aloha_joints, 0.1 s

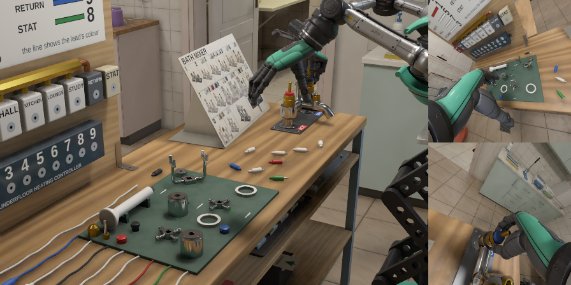R joints 111 31 -115 90 87 -107 153, 504 -220 116, 0 -1 -100, -17 -98 1, 27, tips 16 27 124, 23 70 125, 5 68 125, -10 43 56, -22 41 51. L joints 100 121 -68 130 83 -81 36, 312 493 274, 1 0 -100, -88 -47 -1, 96, tips 15 12 123, 21 -106 124, 4 -106 125, -13 -107 122, -28 -104 102. Torso joints 269. Base. Camera -165 1637 648, 46 -81 -36, -87 -49 0
[1.751, 2.120, -1.184, 2.261, 1.447, -1.420, 0.634, 1.00, 0.015, 0.012, 0.123, 0.021, -0.106, 0.124, 0.004, -0.106, 0.125, -0.013, -0.107, 0.122, -0.028, -0.104, 0.102, 1.934, 0.543, -2.009, 1.563, 1.521, -1.873, 2.678, 0.28, 0.016, 0.027, 0.124, 0.023, 0.070, 0.125, 0.005, 0.068, 0.125, -0.010, 0.043, 0.056, -0.022, 0.041, 0.051, 0.269, 0.000, 0.000, 0.000]

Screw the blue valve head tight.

[1.751, 2.119, -1.184, 2.261, 1.446, -1.420, 0.635, 1.00, 0.015, 0.012, 0.123, 0.021, -0.106, 0.124, 0.004, -0.106, 0.125, -0.013, -0.107, 0.122, -0.028, -0.104, 0.102, 1.936, 0.545, -2.009, 1.565, 1.512, -1.868, 2.662, 0.14, 0.016, 0.027, 0.124, 0.023, 0.069, 0.125, 0.005, 0.068, 0.125, -0.011, 0.043, 0.056, -0.021, 0.041, 0.052, 0.269, 0.000, 0.000, 0.000]
